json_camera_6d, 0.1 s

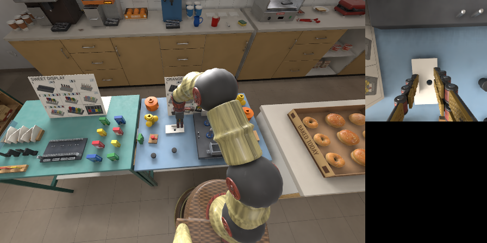R -20 13 988, 0 53 84, 8 84 -53, 32. Base. Camera 933, 0 -53 -85
{"arm": {"position": [-0.020, 0.013, 0.988], "rotation": [0.997, -0.066, 0.037, 0.075, 0.842, -0.534], "gripper": 0.032}, "base": [0.000, 0.000, 0.000]}

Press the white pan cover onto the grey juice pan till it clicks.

{"arm": {"position": [-0.053, 0.008, 1.014], "rotation": [0.997, -0.062, 0.043, 0.075, 0.847, -0.526], "gripper": 0.032}, "base": [0.000, 0.000, 0.000]}
